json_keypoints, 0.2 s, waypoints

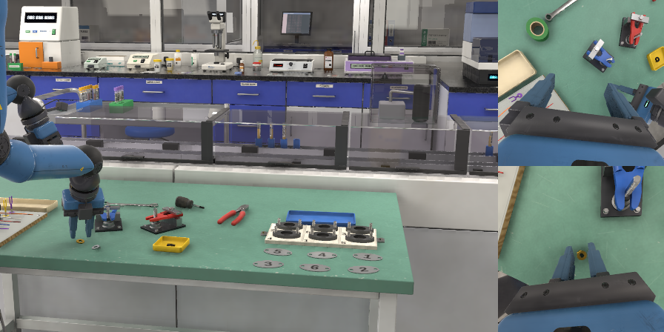R 366 -31 30, 14 42 -90, 92 -39 -4, 28. L 404 121 169, 37 -14 -92, -12 -99 10, 94. Camera -504 -1473 572, 70 68 -22, 70 -71 1
{"right": {"points": [349.4, -81.3, 137.4, 344.1, -21.9, 30.5, 387.9, -40.7, 28.5]}, "left": {"points": [360.5, 137.4, 279.4, 397.4, 64.7, 174.5, 411.5, 177.3, 163.4]}}

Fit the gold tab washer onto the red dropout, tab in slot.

{"right": {"points": [350.3, -79.3, 131.0, 342.9, -20.2, 24.2, 387.4, -37.4, 22.2]}, "left": {"points": [360.7, 137.5, 279.3, 397.6, 64.8, 174.4, 411.7, 177.3, 163.3]}}
